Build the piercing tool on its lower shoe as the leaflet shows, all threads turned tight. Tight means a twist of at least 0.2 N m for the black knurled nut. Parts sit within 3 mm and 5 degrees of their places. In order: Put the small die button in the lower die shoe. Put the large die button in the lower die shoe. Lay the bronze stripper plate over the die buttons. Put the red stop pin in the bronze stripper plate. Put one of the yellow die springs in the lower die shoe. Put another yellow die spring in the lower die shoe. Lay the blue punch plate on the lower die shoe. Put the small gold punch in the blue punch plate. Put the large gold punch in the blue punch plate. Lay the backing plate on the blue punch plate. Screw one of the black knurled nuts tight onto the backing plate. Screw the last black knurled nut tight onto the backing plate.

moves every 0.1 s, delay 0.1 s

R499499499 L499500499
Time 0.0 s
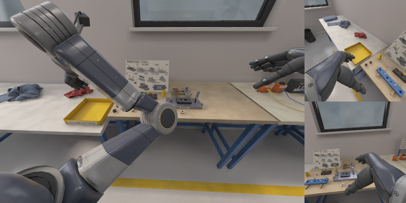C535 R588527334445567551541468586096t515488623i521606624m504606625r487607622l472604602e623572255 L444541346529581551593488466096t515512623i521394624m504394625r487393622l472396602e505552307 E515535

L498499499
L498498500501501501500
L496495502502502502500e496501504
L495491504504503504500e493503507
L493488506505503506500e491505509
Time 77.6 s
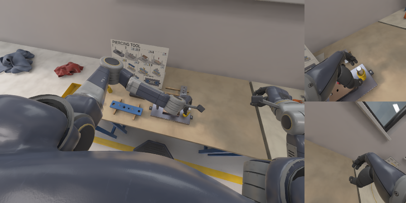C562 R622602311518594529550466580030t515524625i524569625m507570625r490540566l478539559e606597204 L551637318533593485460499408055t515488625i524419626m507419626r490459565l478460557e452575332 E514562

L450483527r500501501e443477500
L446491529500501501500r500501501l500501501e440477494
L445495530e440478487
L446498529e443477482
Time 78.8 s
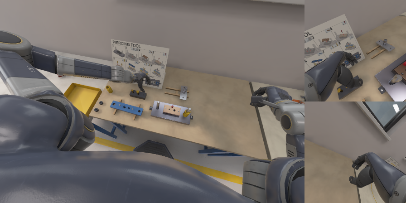C562 R623602311518594529550466580030t515524625i524569625m507570625r490540566l478539559e607597204 L488635353532594485459500409055t515488625i524419626m507418626r490460566l478461559e401543313 E514562

L494507503
L498504500
L499501499
hold
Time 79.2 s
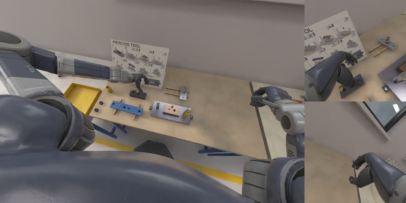C562 R623602311518594529550466580030t515524625i524569625m507570625r490540566l478539559e607597204 L486637354532594485459500409055t515488625i524419626m507418626r490460566l478461559e400543313 E514562

hold
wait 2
L501500499
hold
hold
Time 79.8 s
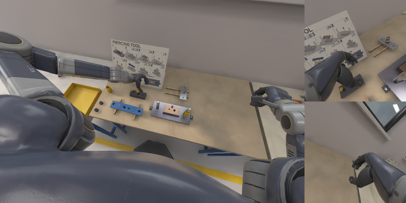C562 R623602311518594529550466580030t515524625i524569625m507570625r490540566l478539559e607597204 L487637354532594485459500409055t515488625i524419626m507418626r490460566l478461559e401544313 E514562

hold
B499504500
B496515500
B492529500
B489542501
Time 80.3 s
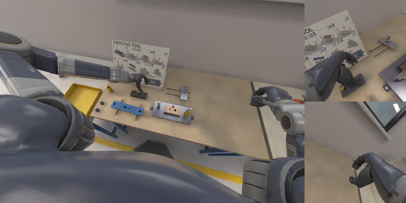C562 R621603311517594529550466580030t515524625i524569625m507570625r490540566l478539559e603597204 L485637354531594485459499409055t515488625i524419626m507418626r490460566l478461559e397544313 E514562

B486551501
B485556501
B485557501
B486553501
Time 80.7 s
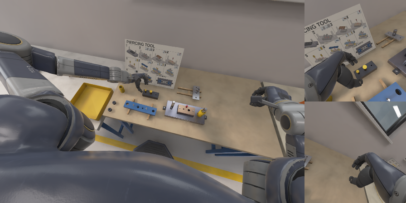C562 R623602311518594529550465580030t515524625i524569625m507570625r490540566l478539559e608597204 L487637354532594486459500409055t515488625i524419626m507418626r490460566l478461559e402544313 E514562

L504500499500500501500 B488545501
B491533500
B495519500
hold
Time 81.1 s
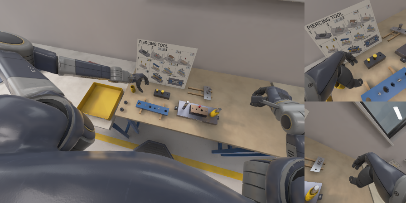C562 R624602311519594529550465580030t515524625i524569625m507570625r490540566l478539559e609597204 L488638354532594485459500409055t515488625i524419626m507418626r490460566l478461559e403544314 E514562

R505502499
hold
hold
hold
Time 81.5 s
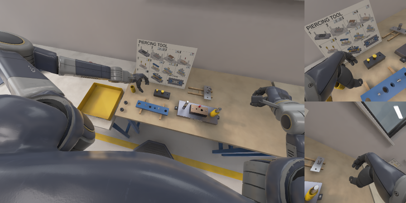C562 R622603311518594529550466580030t515524625i524569625m507570625r490540566l478539559e605597204 L486637354531594485459499409055t515488625i524419626m507418626r490460566l478461559e399544314 E514562

hold
L498499499
hold
hold
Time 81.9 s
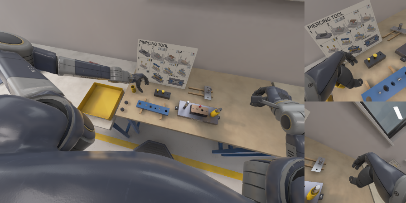C562 R623602311518594529550465580030t515524625i524569625m507570625r490540566l478539559e607597204 L487637354531594485459499409055t515488625i524419626m507418626r490460566l478461559e401544314 E514562

hold
hold
Le493510495
Le490520492
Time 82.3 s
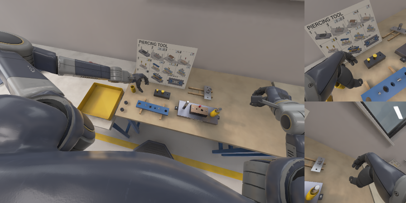C562 R622602311518594529550466580030t515524625i524569625m507570625r490540566l478539559e606597204 L487637354531594486459499409055t515488625i524419626m507418626r490460566l478461559e399545313 E514562

Le490523491
Le488526488
Le490531487
Le490532485
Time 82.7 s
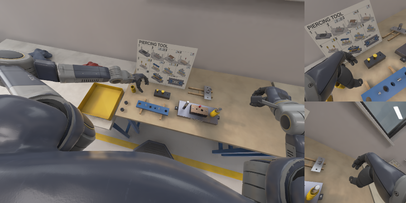C562 R623602311518594529550466580030t515524625i524569625m507570625r490540566l478539559e607597204 L487637354531594485459499409055t515488625i524419626m507418626r490460566l478461559e395557308 E514562

Le493533485
Le495537483
Le498539482
Le501540481
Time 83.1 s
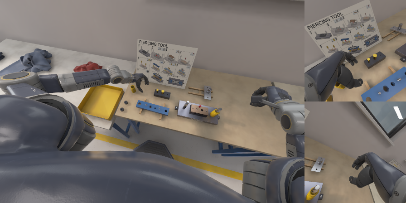C562 R622602311518594529550466580030t515524625i524569625m507570625r490540566l478539559e607597204 L487637354531594485459499409055t515488625i524419626m507418626r490460566l478461559e392573300 E514562

Le505540481
Le508540481
Le512539481
Le515539481
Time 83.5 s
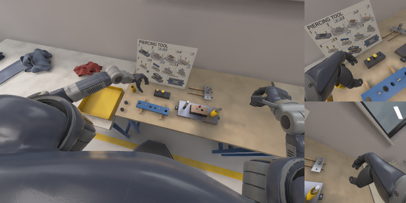C562 R622602311518594529550466580030t515524625i524569625m507570625r490540566l478539559e607597204 L487637354531594485459499409055t515488625i524419626m507418626r490460566l478461559e395590291 E514562

L497499500e516534483
L485496507e506515488
L471493515e494496494
L458492522e487486496
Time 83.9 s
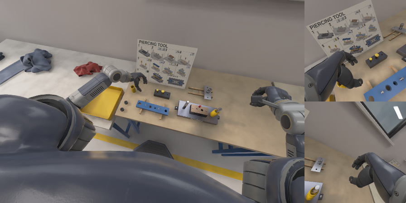C562 R622602311518594529550466580030t515524625i524569625m507570625r490540566l478539559e606597204 L480636357531594485459499409055t515488625i524419626m507418626r490460566l478461559e398597286 E514562

L452494525e488486497
L459502521501500500500e493493496
L472512514e499500497
L486517507
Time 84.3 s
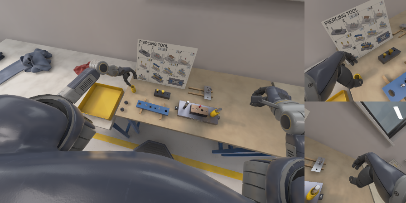C562 R623602311518594529550466580030t515524625i524569625m507570625r490540566l478539559e607597204 L464637366531594486459500409055t515488625i524419626m507418626r490460566l478461559e395594284 E514562

L495518502
L500514499
L500508499
hold
